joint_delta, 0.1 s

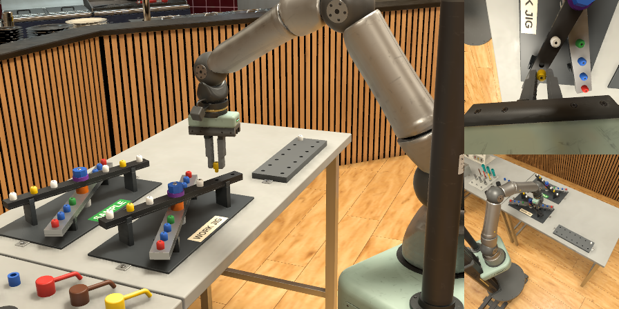R joints -32 25 -13 95 6 60 70, 522 201 918, 0 0 -100, 79 61 0, 15. Torso joints 409. Base. Camera -646 965 1422, 78 -54 -33, -58 -81 -4

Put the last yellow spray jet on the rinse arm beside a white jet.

R499507503511504482501485 B500500500
